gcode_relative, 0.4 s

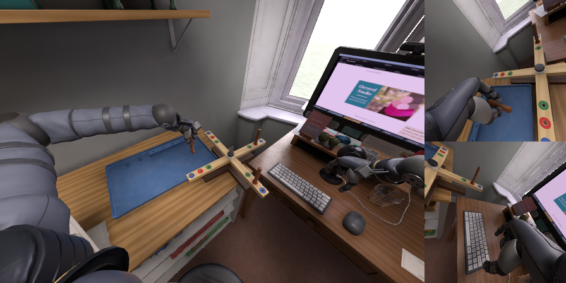R 538 -322 183, 0 0 -100, 95 30 0, 42, tips 15 8 124, 15 86 125, 7 44 74, -10 40 66, -22 39 59. L 547 253 210, 2 -1 -100, -100 7 -2, 7, tips 14 -34 124, 24 -53 125, 6 -58 125, -10 -42 58, -22 -41 52. Base. Head 17 43. Camera 129 25 639, 70 22 -68, 30 -96 0

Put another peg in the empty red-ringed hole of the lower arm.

T1 G91 G1 X0.0 Y0.0 Z0.0 A0.0 B0.0 C0.0 S41.8
T2 G91 G1 X-53.1 Y-51.1 Z-10.6 A-0.3 B0.1 C1.6 S0.0
T2 M100 (ring) 0.0 -0.1 0.9
T2 M100 (little) -0.4 0.0 0.9
